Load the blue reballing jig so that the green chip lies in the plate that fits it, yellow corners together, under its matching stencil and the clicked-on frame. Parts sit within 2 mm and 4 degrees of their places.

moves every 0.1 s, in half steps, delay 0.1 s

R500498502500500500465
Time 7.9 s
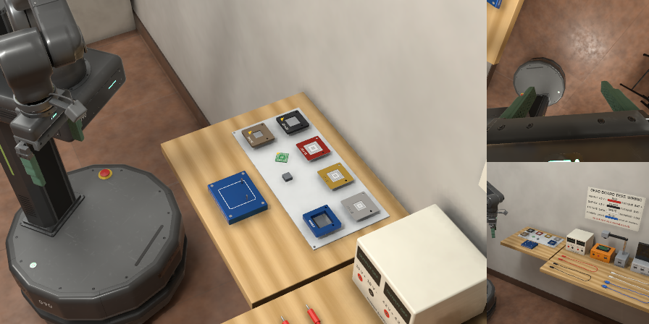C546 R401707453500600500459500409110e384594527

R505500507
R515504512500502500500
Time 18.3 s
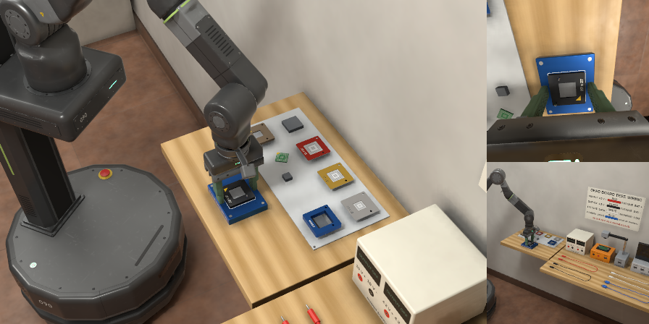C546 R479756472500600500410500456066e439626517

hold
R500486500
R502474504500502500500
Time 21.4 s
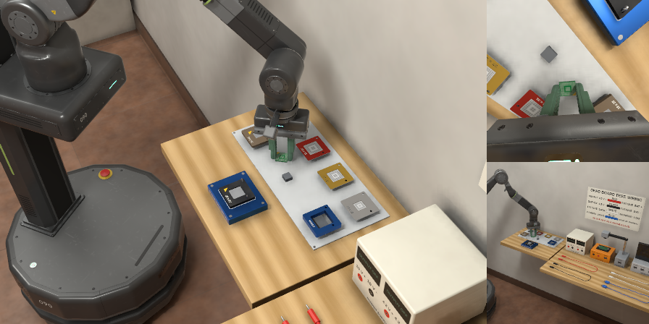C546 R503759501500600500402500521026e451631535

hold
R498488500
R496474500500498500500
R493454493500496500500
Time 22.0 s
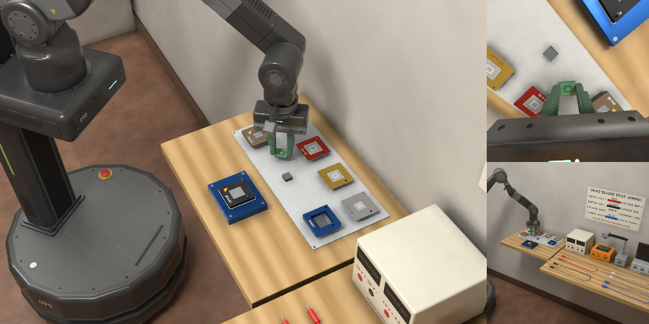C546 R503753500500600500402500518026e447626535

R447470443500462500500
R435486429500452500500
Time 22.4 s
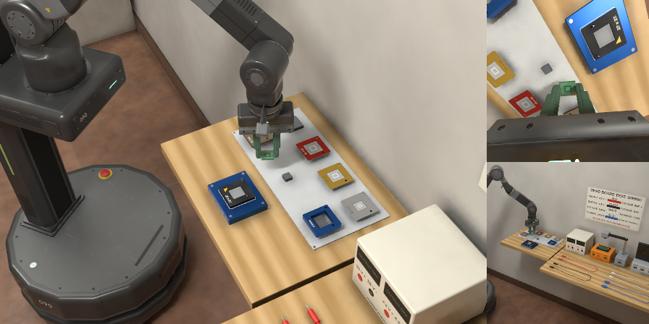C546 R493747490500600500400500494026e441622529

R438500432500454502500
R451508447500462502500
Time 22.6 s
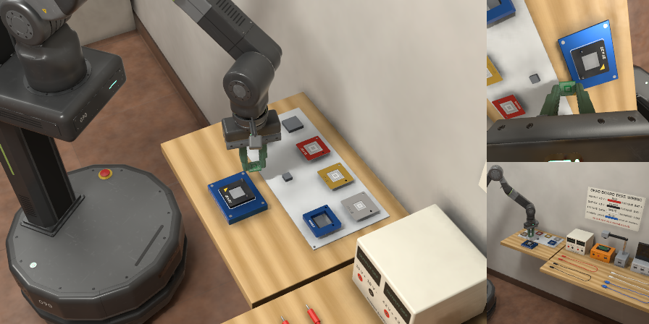C546 R486747481501600500403501476026e438621524

R464514462500474500500
R480518480498486500500
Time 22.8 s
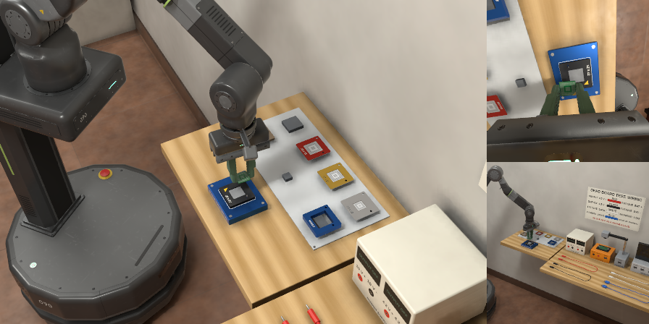C546 R480748474500600501408500460026e436622519

R493516493
hold
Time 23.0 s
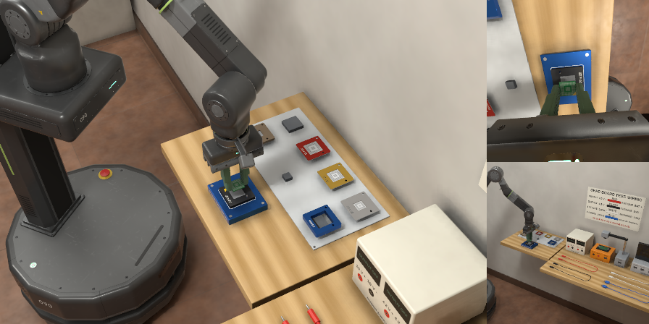C546 R478750472500600500410500457026e436623518

R500502502
R498498502
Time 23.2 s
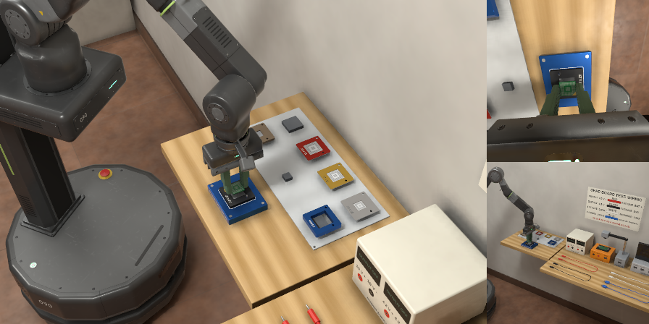C546 R478751472500600500410500456026e436623518

hold
hold
hold
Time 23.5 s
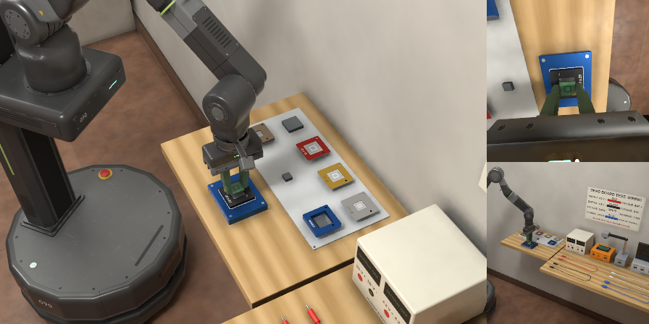C546 R478751472500600500410500456026e436623518

R500504502
R500510502
R500514500
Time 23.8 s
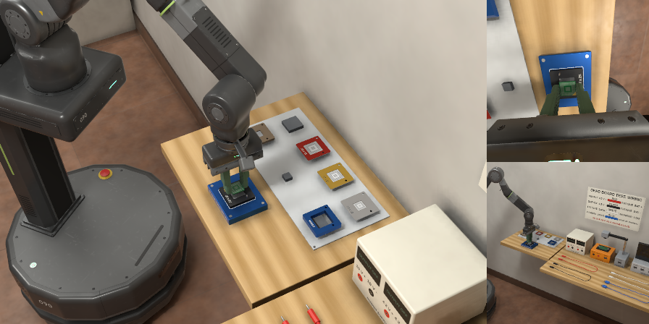C546 R478752472500600500410500456026e437623518

R500512500
R500508502
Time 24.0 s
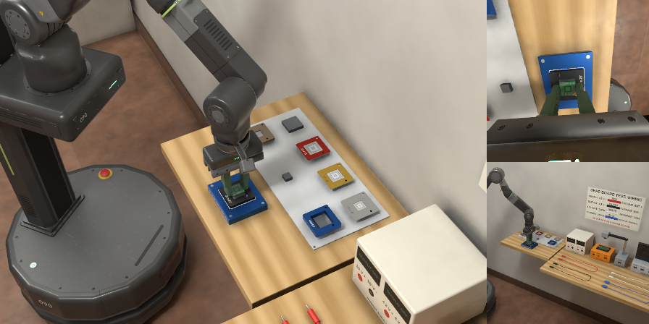C546 R479753472500600500410500456026e437624518

R500504502
R498502502
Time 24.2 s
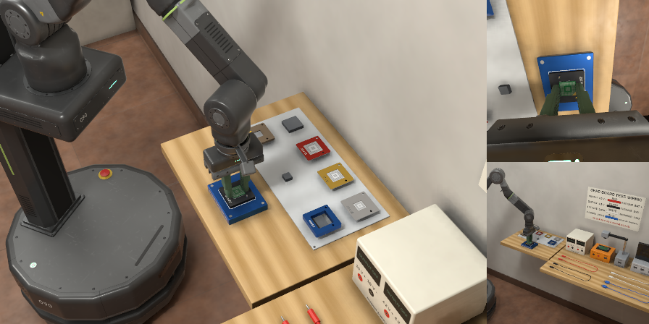C546 R479754472500600500410500456026e438625517

hold
hold
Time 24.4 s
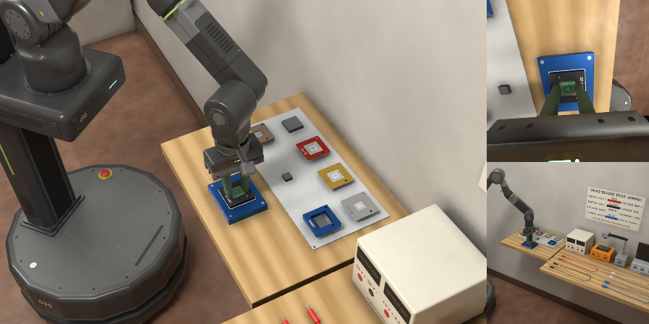C546 R479755472500600500410500456026e438625517

hold
R498498500
R498500500
R498502502
hold
R498502502
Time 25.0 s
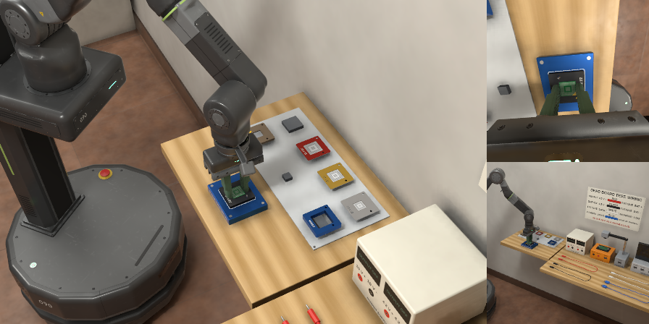C546 R478755472500600500410500456026e438625517

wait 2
R498502502500500500515
R498502502500500500505
hold
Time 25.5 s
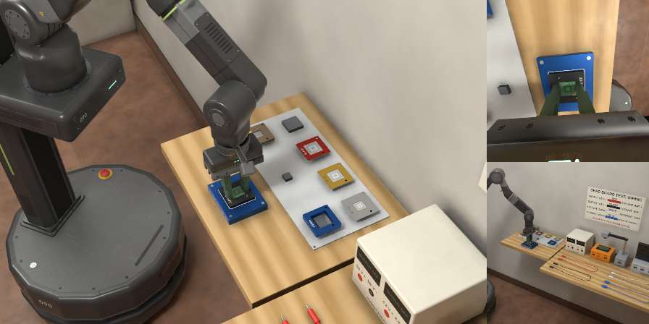C546 R478755472500600500410500456034e438625517

hold
hold
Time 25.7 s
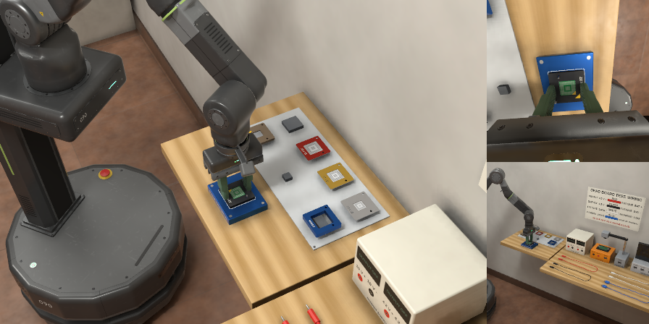C546 R478755472500600500410500456041e438625517

hold
hold
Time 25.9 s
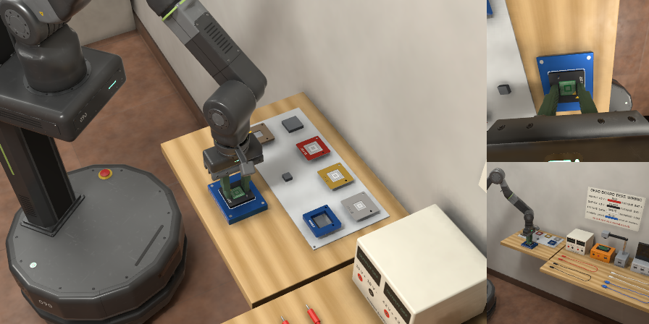C546 R478755472500600500410500456031e438625517

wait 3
R500492502
R504478502
R523466506
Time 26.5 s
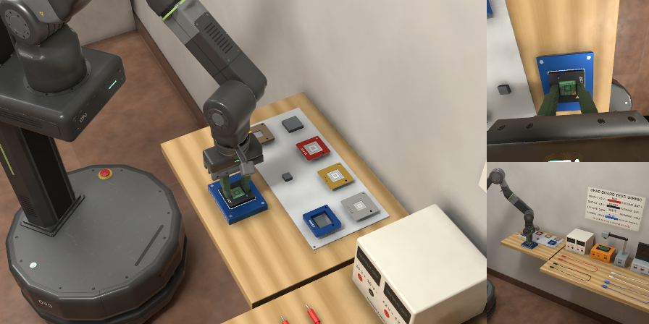C546 R478754472500600500410500456031e438625517

R549462513500500500540
R576474520500500500540
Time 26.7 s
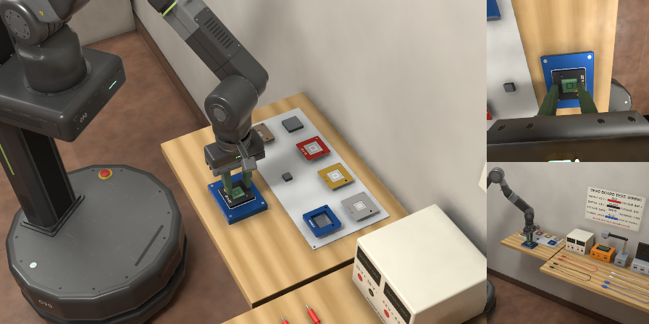C546 R480751473500600500410500456031e437624519

R594488521500500500540
R604498522500500500535
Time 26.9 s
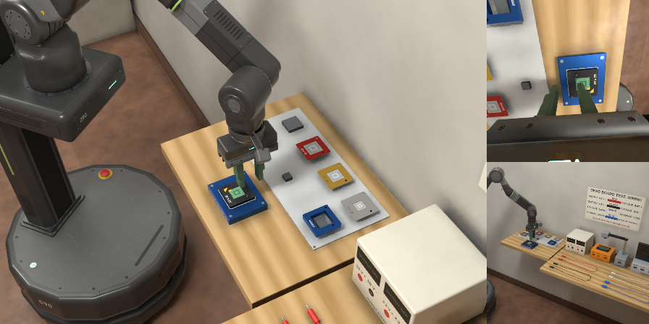C546 R488748475500600500410500457037e440625521

R604498522
R604498524
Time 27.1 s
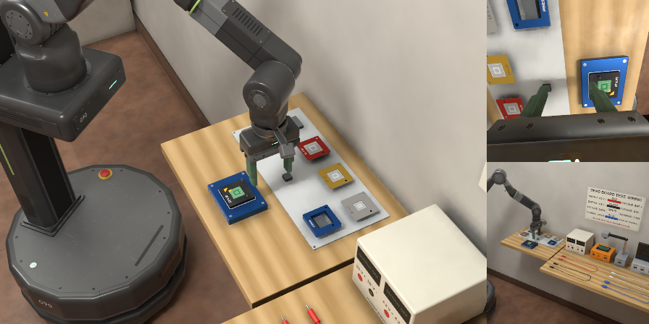C546 R500748477500600500410500456072e445629523

R602498524
R598502524
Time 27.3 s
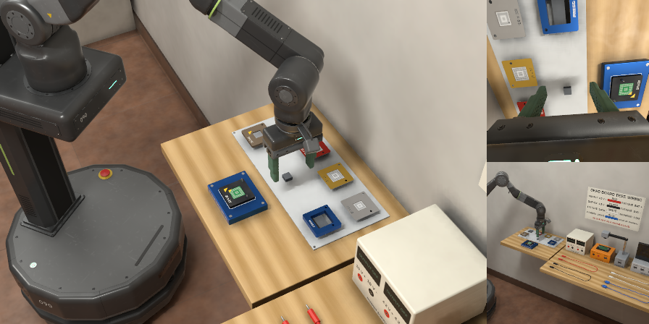C546 R511747479499600500410499457072e450635524

R588508521
R563522514
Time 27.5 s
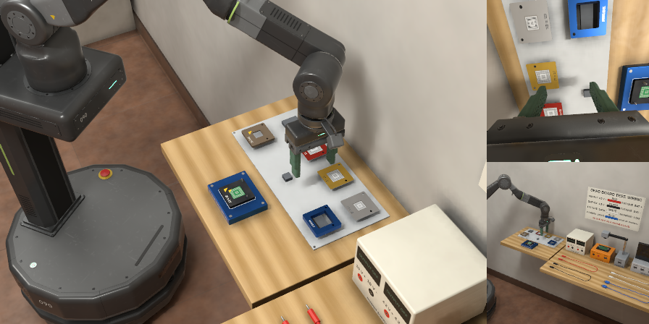C546 R524748483499600500410499457072e458645527

R535536508
R514534503
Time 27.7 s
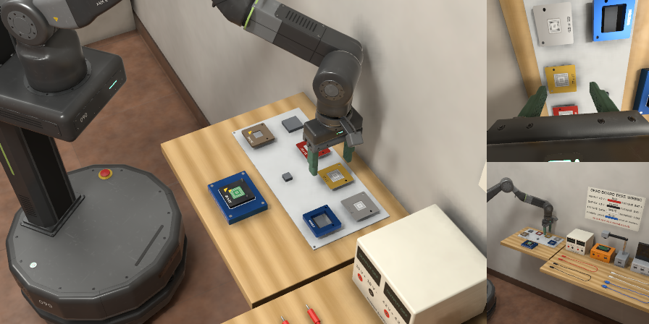C546 R530751484499600500410499456072e461650527

R502522500
R498508500
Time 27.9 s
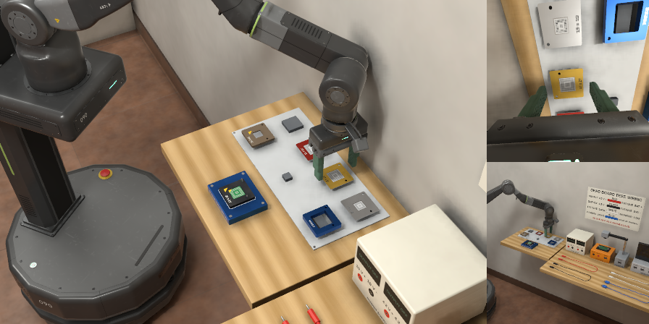C546 R531754484499600500410499456072e461651527

hold
hold
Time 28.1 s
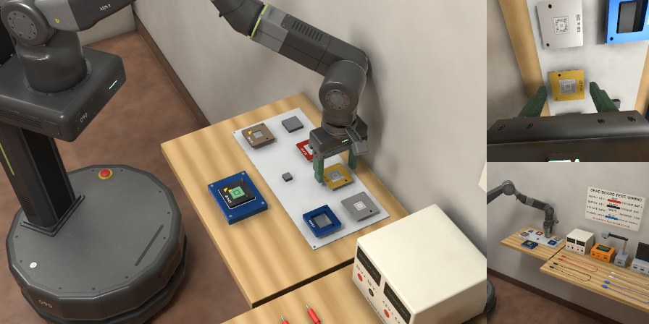C546 R531755484500600500410500457072e462652527

R498504500
R498508500
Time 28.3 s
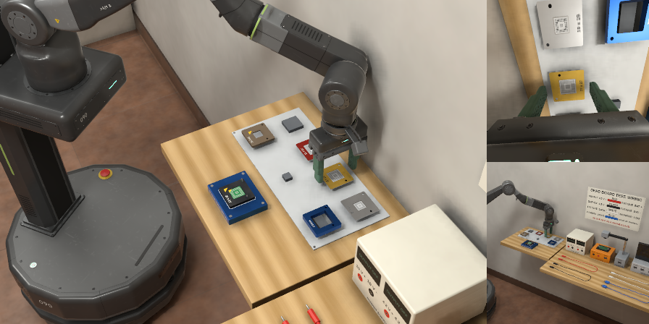C546 R531756484500600500410500456072e462652527

R498510500500498500500
R498508500
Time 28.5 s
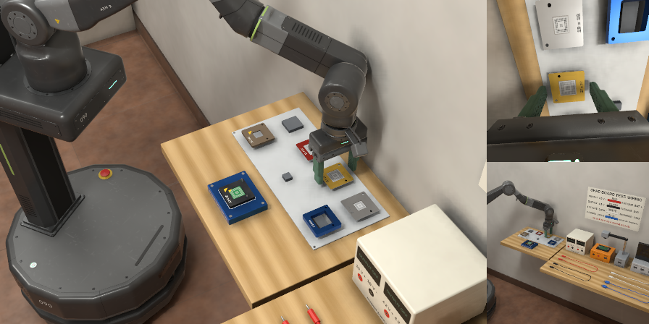C546 R531757484500600500410500456072e462653527

hold
hold
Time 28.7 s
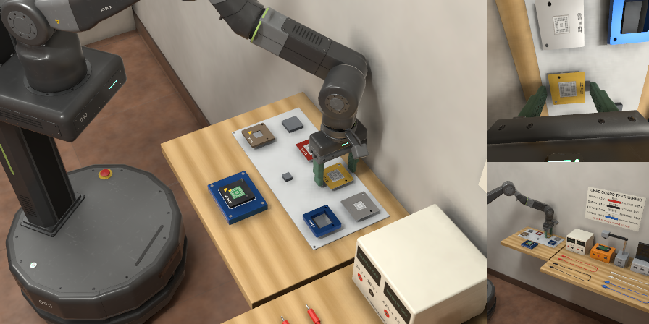C546 R531758484500600500410500456072e462653527

R498498502500500500481
hold
hold
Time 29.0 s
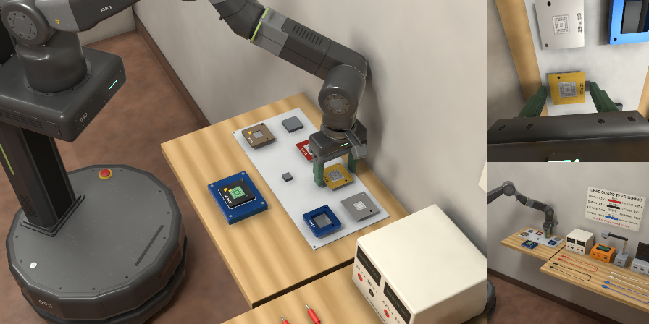C546 R531758484500600500410500456072e462653527

R500498500
hold
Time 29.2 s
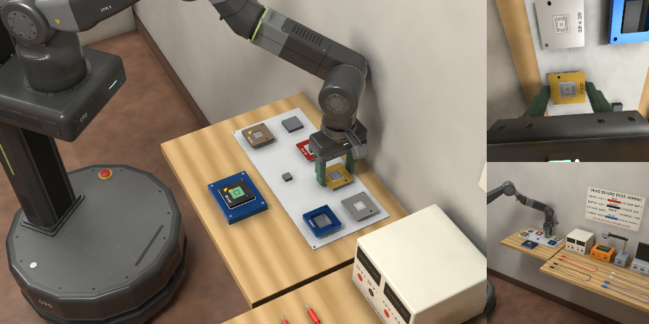C546 R531758484500600500410500456057e462653527

hold
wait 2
R498486500
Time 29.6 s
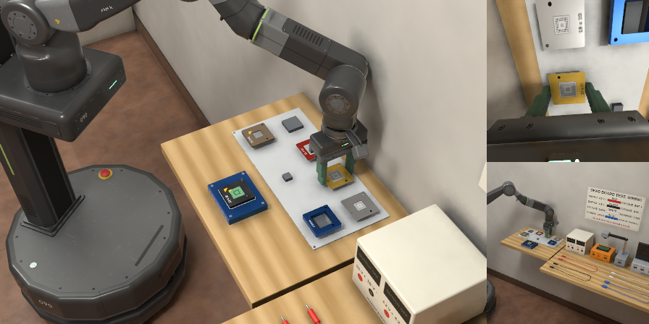C546 R531758484500600500410500456058e462654527

R494472499
R482456498
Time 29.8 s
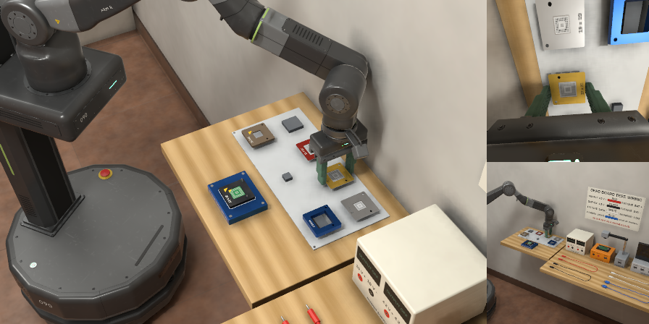C546 R531756484500600500410500456058e461652527

R464450494
R435460486
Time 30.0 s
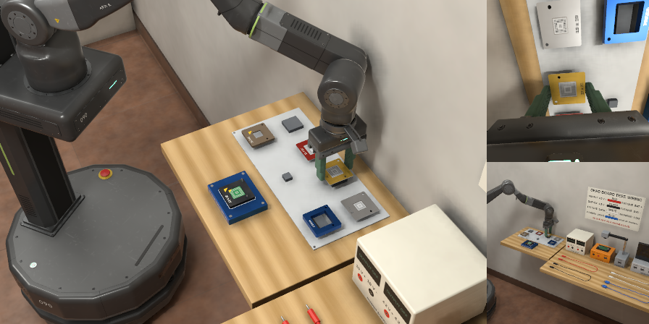C546 R530753484500600500410500456058e460650527

R409480481
R397492480
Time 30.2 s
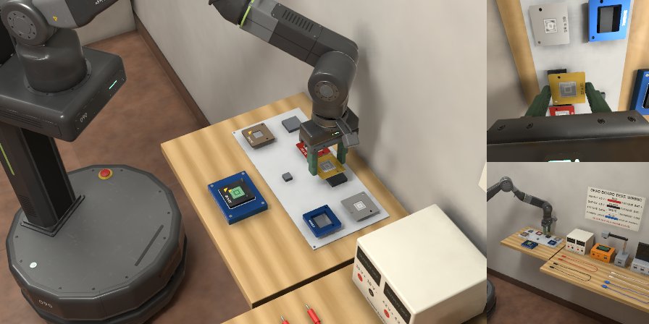C546 R524748482500600500410500456058e456643526

R396496478
R394498477
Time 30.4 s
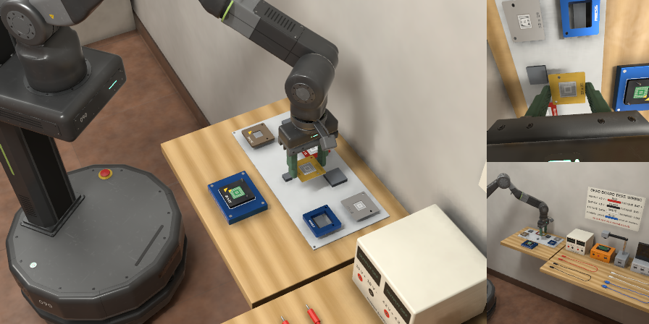C546 R510747479500600500410500456058e448633524

R394498479
R397498480
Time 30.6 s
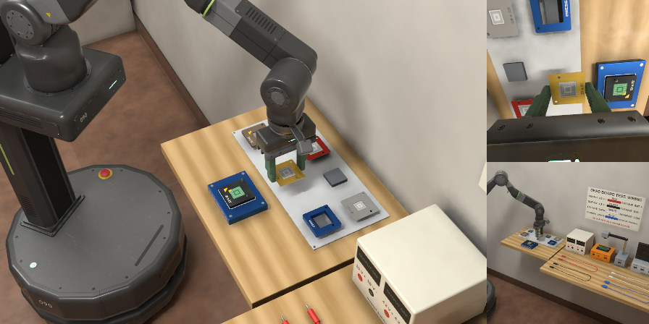C546 R499747477500600500410500456058e443628522

R405500481
R423506484
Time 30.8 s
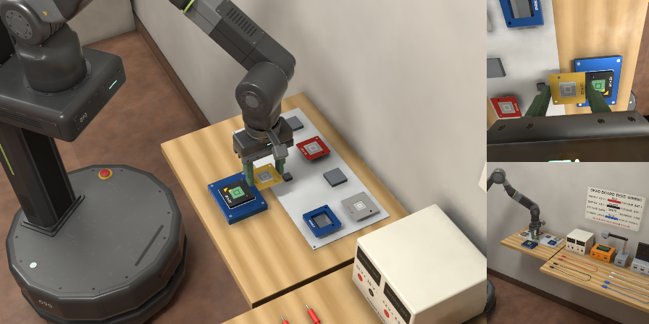C546 R491747475500600500410500456058e441626521

R443512490
R468516495
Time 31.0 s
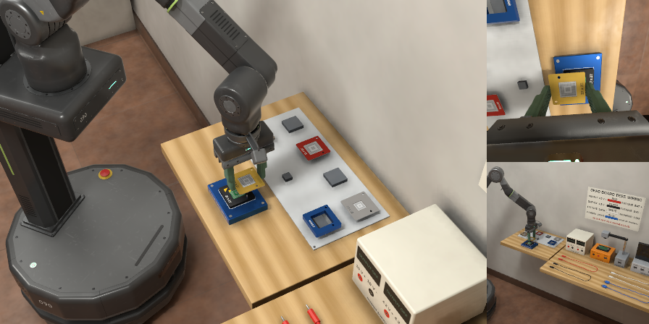C546 R481748473500600500410500456058e436623519

R488516499
hold
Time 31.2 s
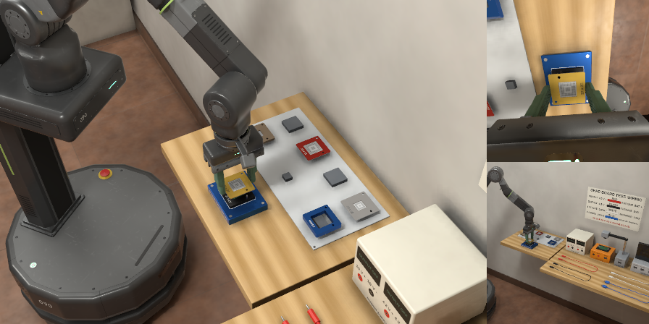C546 R479750472500600500410500456058e436623518

R500502502
hold
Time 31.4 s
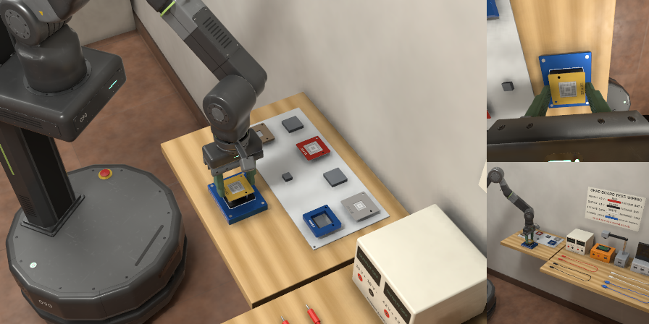C546 R478751472500600500410500456058e437623518

hold
hold
R500502500
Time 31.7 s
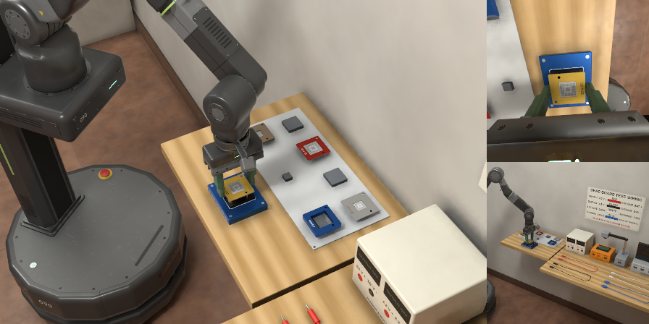C546 R478751472500600500410500456058e437623518

R500504500
R498506502
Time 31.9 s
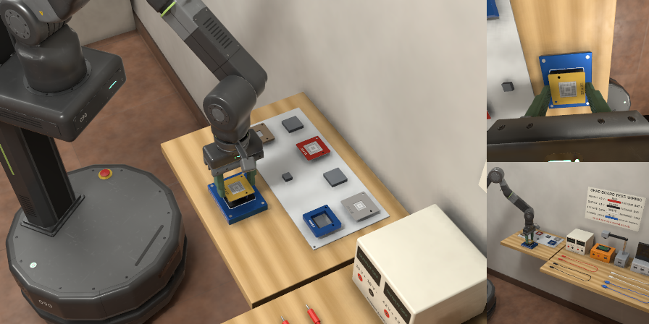C546 R479752472500600500410500456058e437624518

R498506502
R498506502
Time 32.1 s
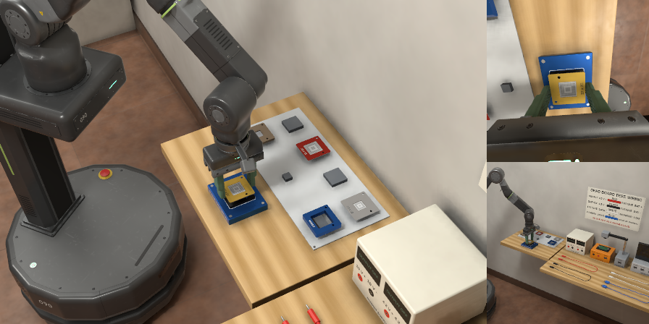C546 R478753472500600500410500456058e437624518

R500506500
R500508500
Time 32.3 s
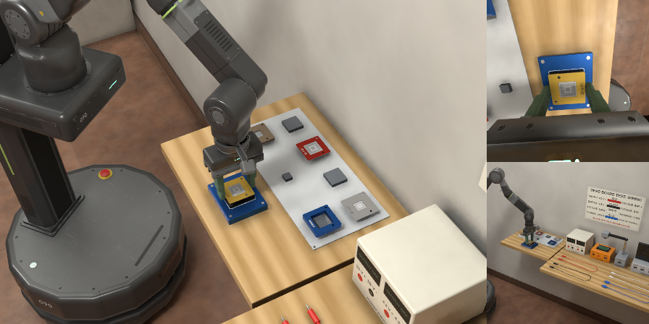C546 R479754472500600500410500456058e438625517

R500506502
R498502502
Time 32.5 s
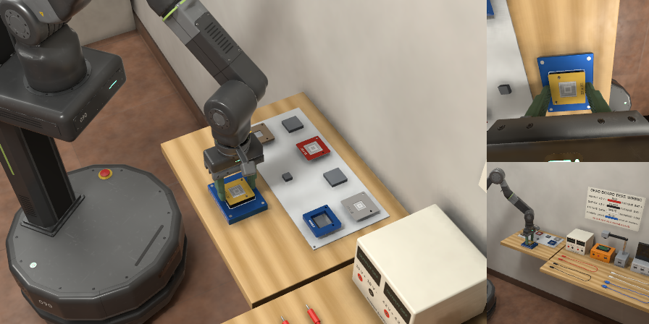C546 R479754472500600500410500456058e438625517

R498500502
hold
hold
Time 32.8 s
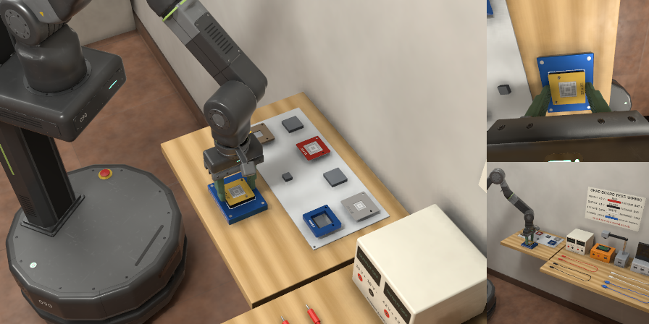C546 R479755472500600500410500456058e438625517

R500500502500500500514
R500500502500500500508
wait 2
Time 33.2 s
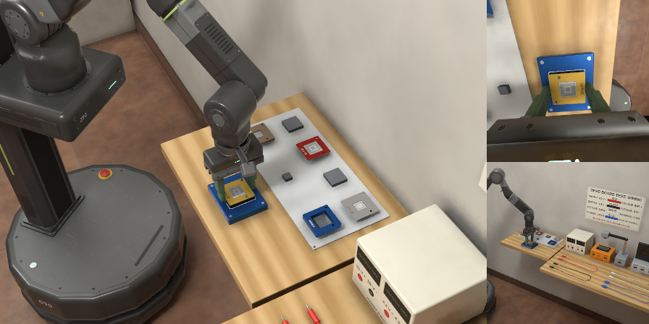C546 R479755472500600500410500456069e438626517

R498498500
hold
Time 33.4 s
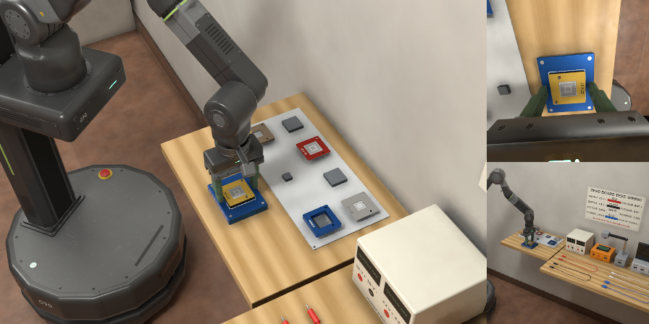C546 R479755472500600500410500456065e438626517

hold
hold
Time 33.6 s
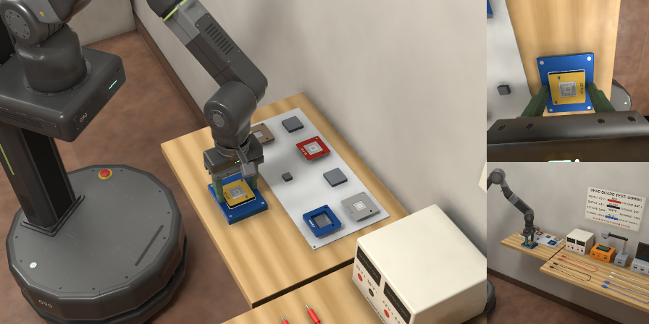C546 R479755472500600500410500456066e438626517

R500486502
R504474498
